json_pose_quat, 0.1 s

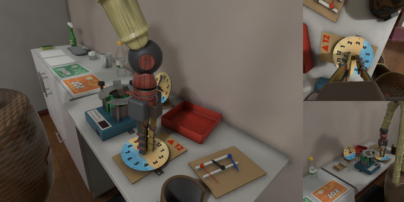R 497 -98 50, 0 -1 -100, -77 -64 0, 15. Camera 389 -516 452, 25 84 -49, 96 -27 2
{"arm": {"position": [0.497, -0.098, 0.050], "rotation": [0.002, 0.905, -0.425, 0.002], "gripper": 0.015}}

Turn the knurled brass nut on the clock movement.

{"arm": {"position": [0.497, -0.097, 0.050], "rotation": [-0.001, 0.770, -0.638, 0.003], "gripper": 0.009}}
